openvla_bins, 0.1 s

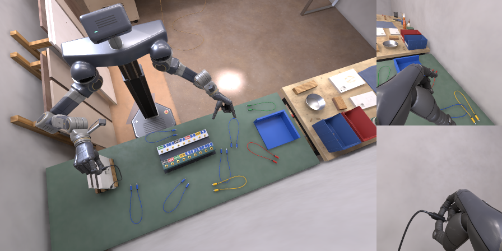R -341 188 677, 43 86 28, 25 19 -95, 0, tips 16 35 105, 19 56 106, 6 45 63, -10 43 56, -22 42 51. L 197 -48 936, 3 94 34, -100 5 -3, 72, tips 15 12 123, 16 -106 124, 6 -44 74, -10 -40 66, -22 -39 60. Base. Camera 2131, 1 -35 -94

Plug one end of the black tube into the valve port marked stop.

128 128 128 128 128 128 1 128 128 128 128 128 128 128 128 128 128 128 128 128 128 128 128 128 128 128 128 128 191 128 128 128 128 128 128 128 128 128 128 128 128 128 128 128 128 128 128
